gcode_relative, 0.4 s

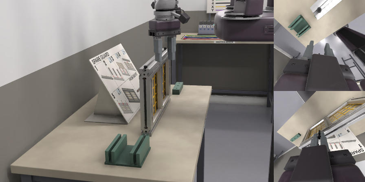R 333 -37 329, 1 -2 -100, 43 90 -1, 12. L 302 263 309, 0 0 -100, -73 -68 0, 40. Base. Camera 99 1432 537, 24 -93 -28, -97 -24 -3

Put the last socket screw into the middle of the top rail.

T1 G91 G1 X40.1 Y35.2 Z6.4 A-0.1 B-0.2 C16.7 S0.0
T2 G91 G1 X1.4 Y0.8 Z-0.6
M100 (base) -0.3 -0.1 0.0
